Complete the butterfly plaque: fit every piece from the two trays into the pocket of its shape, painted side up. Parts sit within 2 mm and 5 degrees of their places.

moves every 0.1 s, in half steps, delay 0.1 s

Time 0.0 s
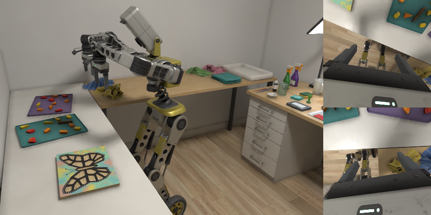C523 R379627685500600500440500580110e402581753 L418620599500600500440500580110e476581558

hold
B500500497
B500500489
B501500479
R500500502 B501500468
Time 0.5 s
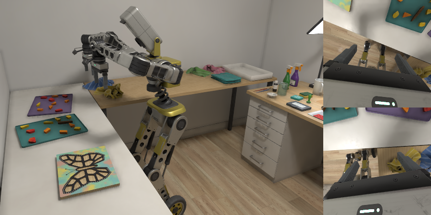C523 R380627688500600500442500582110e405581756 L416620601500600500442500582110e472581559

B501500459
L500500502 B501500450
B501500442
R500500502 L498500502 B502500434
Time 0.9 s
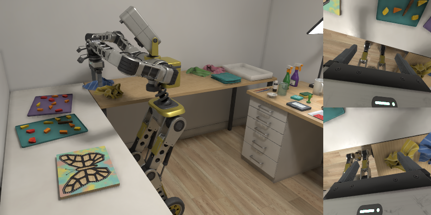C523 R384627705500600500455500589110e419581768 L407620613500600500455500589110e456581563

B502500429
B502500425
B502500422
R502500500 B502500421
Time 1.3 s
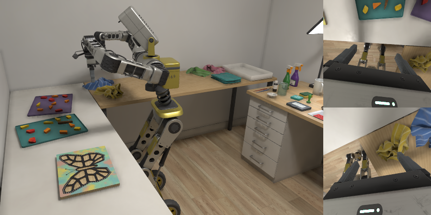C523 R395627728500600500476500597110e443581782 L396620634500600500476500597110e433581574

B502500421
B502499423
B502499426
B502500430
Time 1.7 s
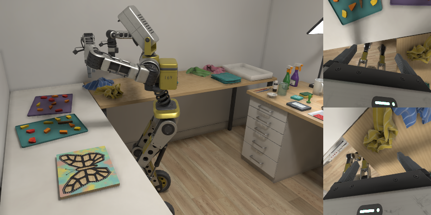C523 R411627750500600500500500600110e471581790 L391620657500600500499500600110e412581590

B502500435
B501500442
B501500451
B501500460
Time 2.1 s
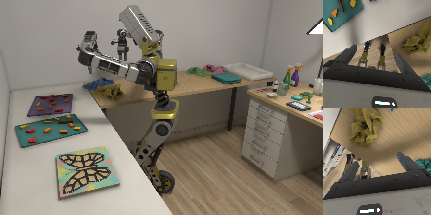C523 R427627763500600500517500598110e493581792 L391620675500600500517500598110e400581606

R498500498 L500500498 B501500469
B501500479
L500500498 B500500490
R498500500 B500500495
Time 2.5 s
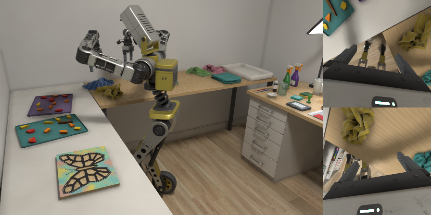C523 R433628767500600500524500597110e501581791 L391620682500600500524500597110e395581612

B502500490
B504500479
B506500468
B507500459
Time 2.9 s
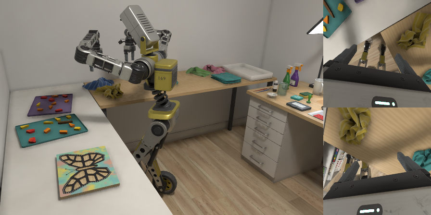C523 R438628770500600500530500595110e506581791 L391620688500600500530500596110e391581618

R502500500 B508500450
L500500502 B510499442
B511499435
B512499430
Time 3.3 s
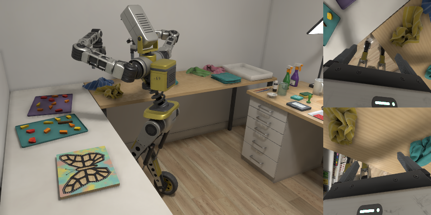C523 R453628779500600500546500589110e524581788 L392620706500600500545500589110e381581637

R502500500 B513499426
B513499423
B513499421
B514499420
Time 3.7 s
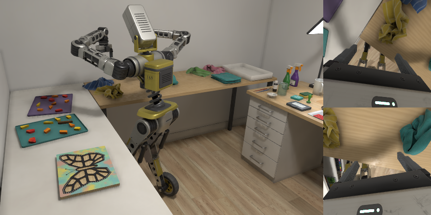C523 R475628787500600500565500576110e546581779 L399620730500600500565500576110e372581665

B514499421
B513499424
B512499427
B512500432
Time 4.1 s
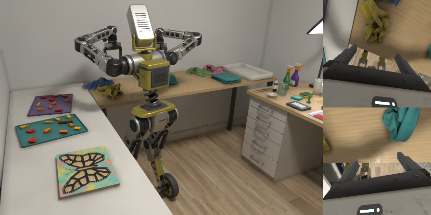C523 R498628789499600500581500559110e566581765 L411620752500600500581500559110e370581695

B511500438
B509500445
B508499453
R500500500 B506499462
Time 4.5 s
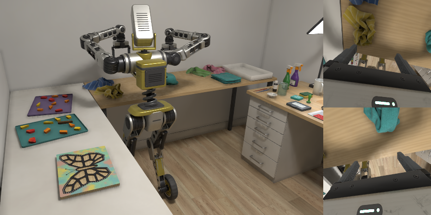C523 R515628787499600500590500544110e578581752 L423620765500600500590500544110e372581717

R498500502 B505500471
B503500481
R498498500 L498500498 B502500492
L498500498
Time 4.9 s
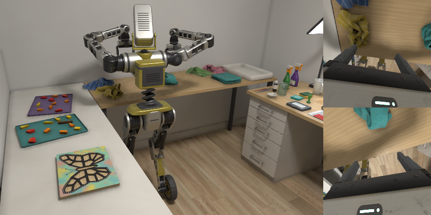C523 R521627786500600500592500539110e581581747 L428620770500600500592500539110e374581724

R498500500
hold
hold
hold
L484506496500496500460
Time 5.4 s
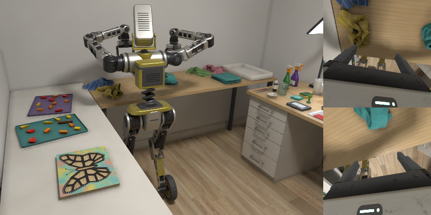C523 R521628786500600500592500539110e581581747 L428620769500600500592500539110e374581724

L467512490502492500460
L442520481502488500460
L419528473502482500475
L399536468502478502500
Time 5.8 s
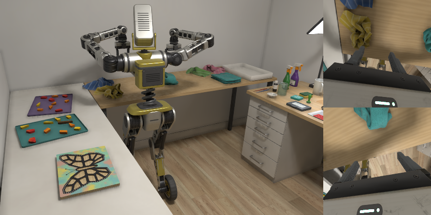C523 R521628786500600500592500539110e581581747 L418623766500600501589500545052e364585716

L389540465502474502500
L387540463502474502500e437528414
L387538463504474502500e448524412
L387538463504474502500
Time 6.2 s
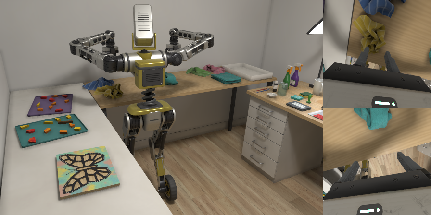C523 R521627786500600500592500539110e581581747 L394632759498600503579500561045e351591698

L385540463502474502500
L385540465502476504500
L385540465502474504500
L387540463502474504500
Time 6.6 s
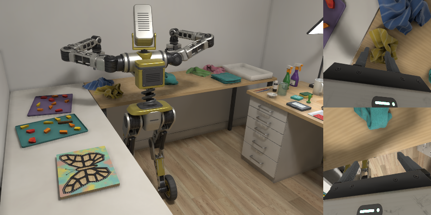C523 R521627786500600500592500539110e581581747 L369641750495600505566500575045e344599680

L385540463502474504500
L385540465502474504500e497512441
L385540465502474504500
L387538463504474504500
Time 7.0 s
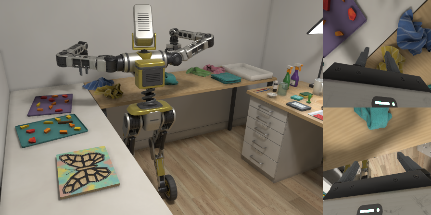C523 R521627786500600500592500539110e581581747 L344650742492600504549500587045e343602667

L387540463502474504500
L385538463502474504500
L385540463502476504500
L385540463502474504500
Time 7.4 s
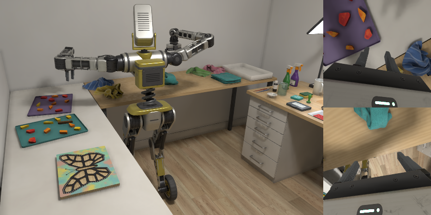C523 R521628786500600500592500539110e581581747 L320658733489599504531500595045e344605661

L385544465502474504500
L387556465501474506500
L389566465501476506500e496510536
L397560468502478504500
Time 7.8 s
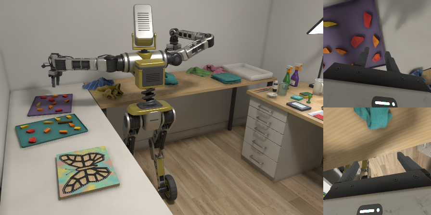C523 R521627786500600500592500539110e581580747 L295670725486599502512500599045e343608666

L410542476502480504500
L440528483500486504500
L465518492500492502500
L484508500
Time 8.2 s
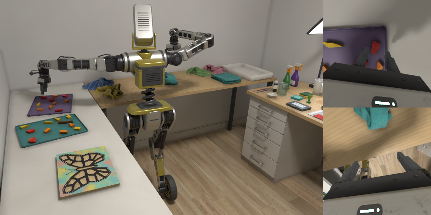C523 R521628786500600500592500539110e581580747 L278678719484599500500500600045e344612677

L496502504
L500500502500500502500
hold
hold
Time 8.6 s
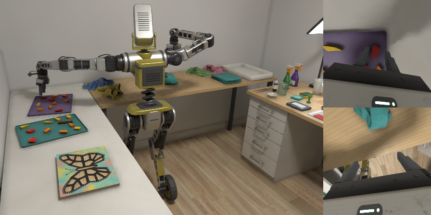C523 R521628786500600500592500539110e581580747 L277679719483599500499500600045e344612677

L500508500500500500490
L500518498
L500524498500498500500
L498524500
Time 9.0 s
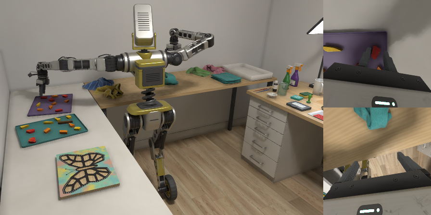C523 R521628786500600500592500539110e581580747 L277682718483599500499500600035e344613678

L498520500
L500512500
L500506500
L500502502502500500465
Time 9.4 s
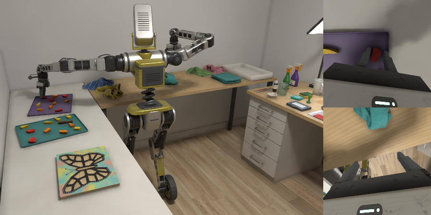C523 R521627786500600500592500539110e581580747 L277685718483599499498500600035e344615679

hold
L500500500500500500500
hold
L500496500
L500476500
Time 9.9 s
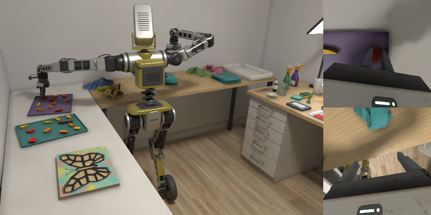C523 R521627786500600500592500539110e581580747 L277685718483599500498500600024e344615679

L502456496
L508450485500496500500
L514454467500490500500
L525460440500482498500
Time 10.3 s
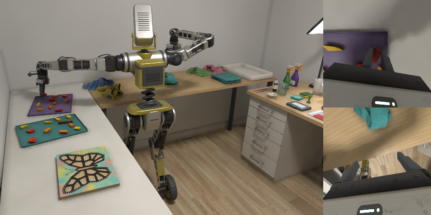C523 R521628786500600500592500539110e581580747 L278676716482598500496500600024e343610671

L536468417500476498500
L544478398500472498500
L549488389500468498500
L549494385500466498500e537500387
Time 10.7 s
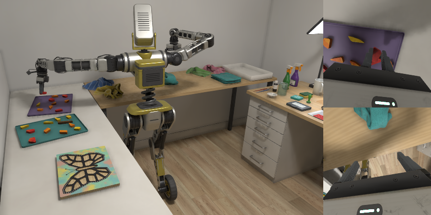C523 R521628786500600500592500539110e581580747 L286670697483599497477499597024e347608646

Re500502500 L549498385498466498500e546508397
L549502385498466498500e551510405
L551504385500466498500e559508410
L551502383500466500500e564502415
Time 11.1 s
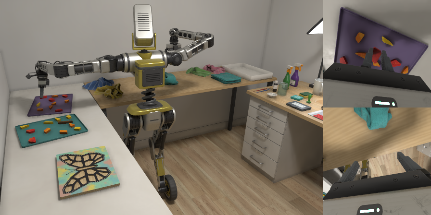C523 R521627786500600500592500539110e581581747 L297670673485599492453500588024e359609624

L549500385500466500500e569500423
L549500385498466498500e572504432
L549500387500466498500e573504440
L551502387500466498500e579500445
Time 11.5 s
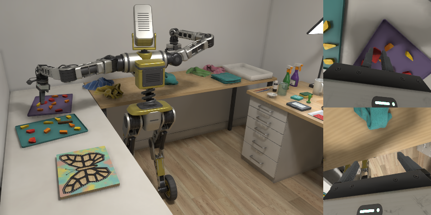C523 R521627786500600500592500539110e581581747 L308670648487599489432500574024e375610609

L551500387500466500500e578498452
L549500387498466500500e579498459
L547500391498468500500e568498469
L535500419500478498500e551496480
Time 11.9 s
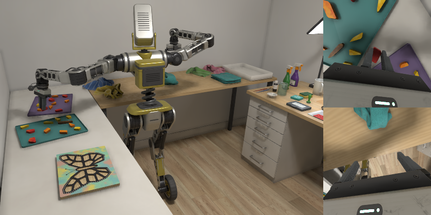C523 R521628786500600500592500539110e581581747 L319670623490599486416500554024e392609600

L522500450500486500500e529498489
L514500465498490500500e519500494
L514500465500490500500
L516502466500490500500
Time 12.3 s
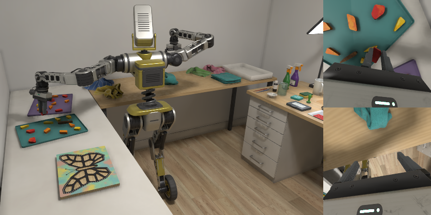C523 R521627786500600500592500539110e581581747 L324670612492599485410500544024e398609598

L516502466500490500500e514440498
L518500462500488498500e497372512
L522500450500486498500e489358527
L524500446500484500500e488390533
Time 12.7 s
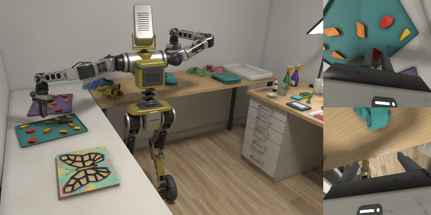C523 R521628786500600500592500539110e581581747 L328670603495599484407501536024e398589600

L525498442500482502500e490422531
L530498429500478502500e491440529
L541498406500472500500e493454523
L546498397500470500500e497476512
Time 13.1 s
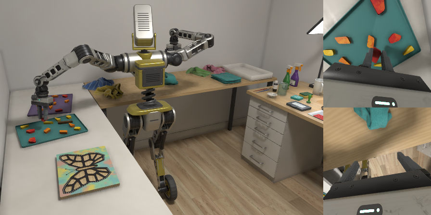C523 R521628786500600500592500539110e581581747 L335670589496599483402500521024e396575606

L543500404500472500500e500494502
L532500427500478500500e498502500
L522500452500486500500e498504500
L511502475498492500500
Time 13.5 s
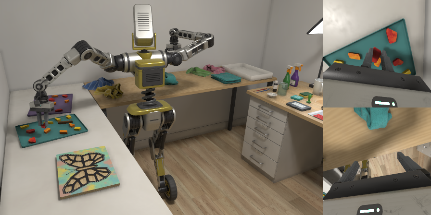C523 R521628786500600500592500539110e581581747 L343670570499599484400499503024e396574607

L505500491
hold
hold
hold
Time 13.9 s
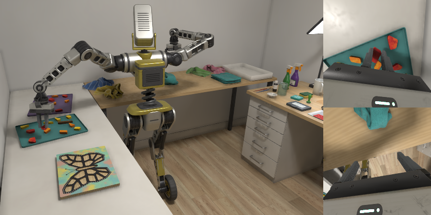C523 R521627786500600500592500539110e581581747 L344670568500598483400500500024e396574607

B499500504
B498500515
B496500531
R498500500 L502502498 B494500546
L502502496502500500500 B492500558
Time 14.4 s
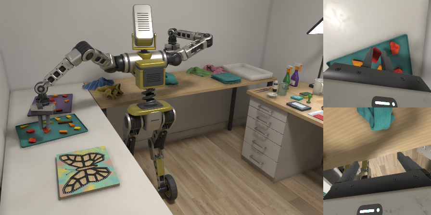C523 R514628788500600500590500544110e575581755 L352670559501598483400500494024e403574599

B491499565
B490499568
R500500502 B490499567
B491500563
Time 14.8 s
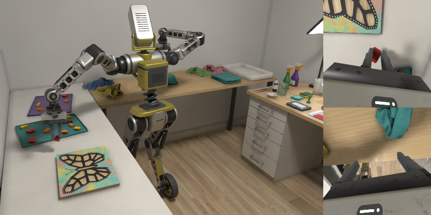C523 R494628790500600500579500561110e560580770 L381670533504599484403500474024e423575582

B493500553
B495500540
B497500525
R502500500 L498498502
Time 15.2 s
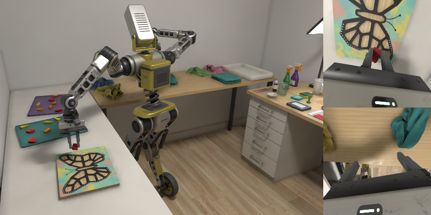C523 R478627789500600500569500572110e549580778 L404670518506599485408499460024e437575574

hold
L498500502
hold
hold
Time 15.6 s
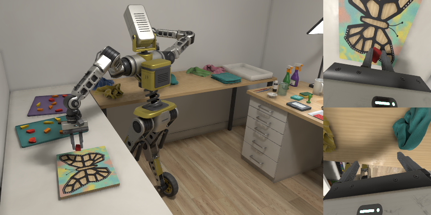C523 R478627789500600500569500573110e549580778 L405670518506599485408500460024e437575574

L500502500
L500510500
L500520500
L502530498
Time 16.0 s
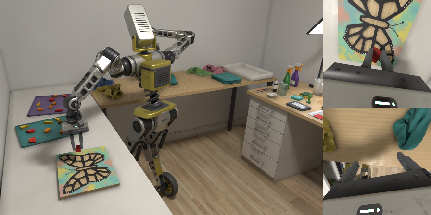C523 R478627789500600500569500573110e549581778 L405672518506599485408500460024e437576574

L502534498
L502532498
L500524498
L500514500
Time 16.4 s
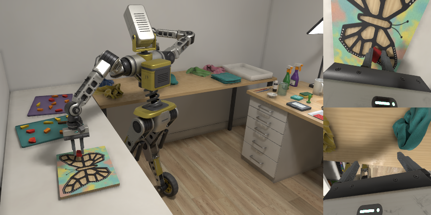C523 R478627789500600500569500573110e549581778 L406679518506599485408500460024e436580572

L500504500
hold
hold
L496504500500502500500
L492510499500504500500
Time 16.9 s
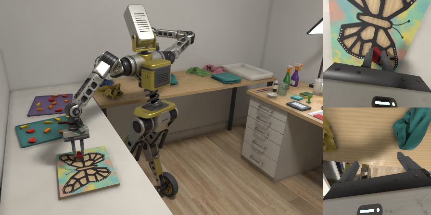C523 R478627789500600500569500573110e549581778 L405680518506599485408500460024e436581572

L494514499
L498514500
L500512500
L500510500
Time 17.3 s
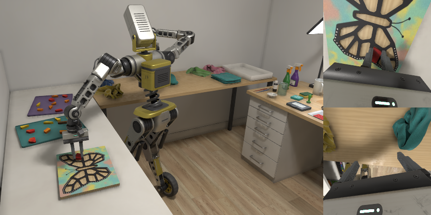C523 R478627789500600500569500573110e549581778 L405682518506599485408500461024e435583571

L500506500
L500504500
hold
hold
L500500500500502500514
